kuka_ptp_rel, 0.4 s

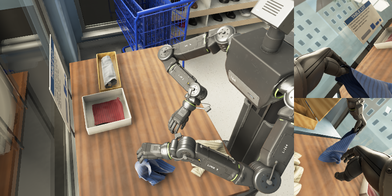R joints 55 40 -88 135 9 -80 76, 409 -37 963, 20 7 -98, 92 33 21, 40, tips 12 13 104, 18 66 106, 3 66 105, -11 66 102, -23 68 92. L joints 42 26 -44 96 32 -44 16, 633 44 1033, 42 -27 -87, -73 47 -50, 0, tips 14 -30 105, 19 -40 105, 4 -39 106, -11 -39 102, -23 -40 92. Torso joints 798. Base. Camera 791 508 1906, -26 -62 -74, -91 42 -3

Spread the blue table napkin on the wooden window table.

R: PTP_REL {A1 -0.30, A2 -1.62, A3 -0.06, A4 -2.88, A5 0.22, A6 1.23, A7 -0.20}
R: GRIP(42.1)
R: SET_index({index_x 0.0, index_y 0.9, index_z 0.0})
R: SET_middle({middle_x 0.0, middle_y 0.9, middle_z 0.0})
R: SET_ring({ring_x 0.0, ring_y 0.9, ring_z 0.0})
L: PTP_REL {A1 0.14, A2 -0.17, A3 -0.11, A4 -0.64, A5 0.17, A6 0.39, A7 -0.27}
